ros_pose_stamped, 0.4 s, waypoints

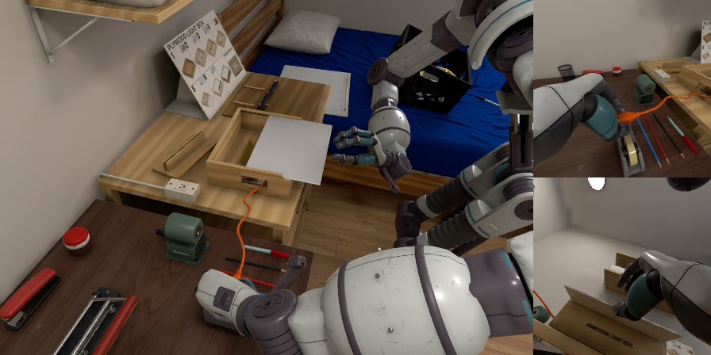R 403 120 99, 91 42 -1, -2 7 100, 35, tips 22 30 154, 34 86 154, 9 85 154. L 542 663 92, 7 -53 -84, -100 -4 -6, 10, tips 22 -35 153, 24 -75 155, 9 -56 78. Base. Camera 379 1039 764, 20 -72 -66, -95 -30 4
right_pose: {position: {x: 0.4033, y: 0.1195, z: 0.0993}, orientation: {x: 0.363, y: 0.613, z: 0.578, w: 0.399}}
right_gripper: {position: 0.0353}
right_thumb: {thumb_x: 0.0216, thumb_y: 0.0298, thumb_z: 0.1535}
right_index: {index_x: 0.0337, index_y: 0.0856, index_z: 0.1543}
right_middle: {middle_x: 0.0091, middle_y: 0.0855, middle_z: 0.1543}
left_pose: {position: {x: 0.5424, y: 0.6632, z: 0.0924}, orientation: {x: 0.686, y: -0.672, z: 0.220, w: 0.172}}
left_gripper: {position: 0.0099}
left_thumb: {thumb_x: 0.0220, thumb_y: -0.0352, thumb_z: 0.1529}
left_index: {index_x: 0.0244, index_y: -0.0754, index_z: 0.1551}
left_middle: {middle_x: 0.0088, middle_y: -0.0557, middle_z: 0.0782}
base: {forward: 0.0000, left: 0.0000, turn_left: 0.000}

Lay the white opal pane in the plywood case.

right_pose: {position: {x: 0.4239, y: 0.1207, z: 0.1143}, orientation: {x: 0.434, y: 0.677, z: 0.489, w: 0.339}}
right_gripper: {position: 0.0360}
right_thumb: {thumb_x: 0.0213, thumb_y: 0.0297, thumb_z: 0.1535}
right_index: {index_x: 0.0338, index_y: 0.0854, index_z: 0.1541}
right_middle: {middle_x: 0.0084, middle_y: 0.0856, middle_z: 0.1543}
left_pose: {position: {x: 0.5422, y: 0.6627, z: 0.0924}, orientation: {x: 0.685, y: -0.672, z: 0.220, w: 0.172}}
left_gripper: {position: 0.0000}
left_thumb: {thumb_x: 0.0238, thumb_y: -0.0581, thumb_z: 0.1460}
left_index: {index_x: 0.0277, index_y: -0.0530, index_z: 0.1471}
left_middle: {middle_x: 0.0088, middle_y: -0.0552, middle_z: 0.0788}
base: {forward: 0.0000, left: 0.0002, turn_left: 0.000}
